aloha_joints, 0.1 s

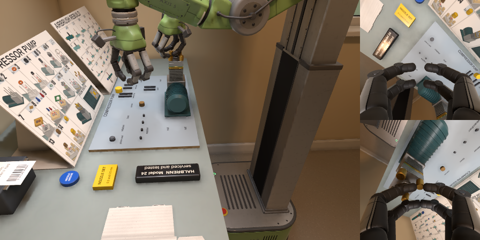R joints -41 -25 62 75 105 146 118, 394 -19 999, 17 -22 -96, 79 62 0, 10, tips 19 -13 131, 18 13 130, -18 6 130, -18 -7 130. L joints 6 -12 61 64 119 148 -116, 490 239 1012, 0 0 -100, 65 -76 0, 15, tips 19 15 131, 18 -16 131, -18 -15 130, -18 15 130. Torso joints 839. Base. Camera 390 846 1278, -4 -83 -55, -100 5 0
[0.099, -0.209, 1.064, 1.117, 2.084, 2.591, -2.022, 0.12, 0.019, 0.015, 0.131, 0.018, -0.016, 0.131, -0.018, -0.015, 0.130, -0.018, 0.015, 0.130, -0.709, -0.437, 1.081, 1.309, 1.826, 2.541, 2.061, 0.08, 0.019, -0.013, 0.131, 0.018, 0.013, 0.130, -0.018, 0.006, 0.130, -0.018, -0.007, 0.130, 0.839, 0.000, 0.000, 0.000]

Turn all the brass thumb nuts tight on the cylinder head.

[0.099, -0.208, 1.064, 1.116, 2.083, 2.591, -2.022, 0.12, 0.019, 0.015, 0.131, 0.018, -0.016, 0.131, -0.018, -0.015, 0.130, -0.018, 0.015, 0.130, -0.705, -0.442, 1.084, 1.312, 1.823, 2.544, 2.059, 0.11, 0.019, -0.015, 0.131, 0.018, 0.016, 0.130, -0.018, 0.011, 0.130, -0.018, -0.011, 0.130, 0.839, 0.000, 0.000, 0.000]
